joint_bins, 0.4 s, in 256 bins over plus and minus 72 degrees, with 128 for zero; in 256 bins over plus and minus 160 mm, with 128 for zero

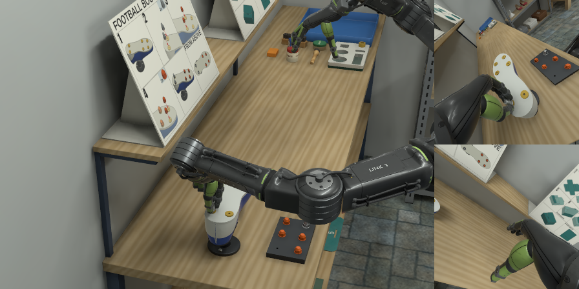R joints 102 52 -66 112 -103 99 -124, 469 -213 361, 0 0 -100, 100 0 0, 96, tips 15 -12 123, 21 106 124, 4 106 125, -13 107 122, -28 104 102. L joints 79 46 -73 56 115 -85 -78, 560 306 144, 0 0 -100, -7 100 0, 8, tips 16 -35 124, 23 -57 125, 6 -59 125, -10 -43 56, -22 -42 51. Torso joints 406. Base. Camera 22 1531 1074, 34 -80 -49, -92 -39 0

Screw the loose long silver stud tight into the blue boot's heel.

128 128 128 128 128 128 128 255 128 128 128 128 128 128 128 128 128 128 128 128 128 128 128 126 133 129 138 126 138 143 23 129 139 131 129 124 129 128 122 130 128 128 128 128 128 128 128 128 128 128
